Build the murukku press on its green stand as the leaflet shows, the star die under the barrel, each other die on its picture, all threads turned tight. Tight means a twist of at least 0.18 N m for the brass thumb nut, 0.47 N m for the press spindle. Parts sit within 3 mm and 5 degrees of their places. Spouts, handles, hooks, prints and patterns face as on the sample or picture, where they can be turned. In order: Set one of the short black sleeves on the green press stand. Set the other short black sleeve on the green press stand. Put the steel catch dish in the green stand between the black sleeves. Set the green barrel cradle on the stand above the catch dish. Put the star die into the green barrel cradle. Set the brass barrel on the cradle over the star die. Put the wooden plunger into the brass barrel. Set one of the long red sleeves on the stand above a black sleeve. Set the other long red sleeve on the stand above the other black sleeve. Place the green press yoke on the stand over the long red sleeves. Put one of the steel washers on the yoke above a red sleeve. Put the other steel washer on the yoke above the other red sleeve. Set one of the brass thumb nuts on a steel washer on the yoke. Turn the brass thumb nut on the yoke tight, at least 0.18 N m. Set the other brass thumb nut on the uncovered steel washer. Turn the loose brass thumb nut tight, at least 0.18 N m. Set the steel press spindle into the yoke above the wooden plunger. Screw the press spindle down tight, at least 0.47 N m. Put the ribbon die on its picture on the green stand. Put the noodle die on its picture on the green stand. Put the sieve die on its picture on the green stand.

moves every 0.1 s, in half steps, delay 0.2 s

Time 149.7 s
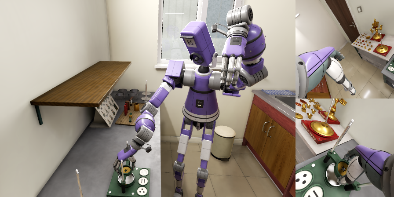C522 R471675427498600500405498470061t516508624i524584626m506584626r490543555e502630510 L568542398500600500539500592096t515512623i521394624m504394625r487393622e619550445

Rt500498500i500503500m500503500
Rt500493500i500507500m500508500r500498504
Rt500494500i500505500m500505500r500497506
Rt499497500r500498508
hold
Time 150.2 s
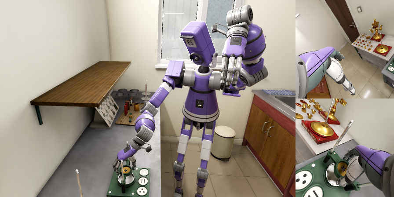C522 R472675427498600500405498470074t516502625i524591626m506591626r490541560e502630510 L568542398500600500539500592096t515512623i521394624m504394625r487393622e619550445

Rr500500504
Rt500501500
hold
hold
R500490500
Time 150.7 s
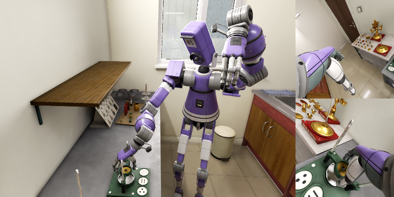C522 R472675427498600500405498470073t515503624i524591626m506591626r490540565e502630510 L568542398500600500539500592096t515512623i521394624m504394625r487393622e619550445

R500480500
R500468500
R500464500
R500472500
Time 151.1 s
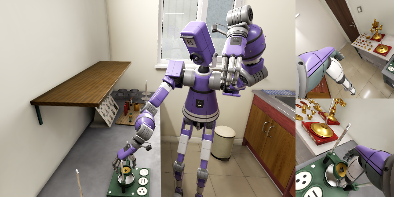C522 R472671427498600500405498470073t515503624i524591626m506591626r490540566e501629510 L568542398500600500539500592096t515512623i521394624m504394625r487393622e619550445

R502484501
R500492500
hold
hold
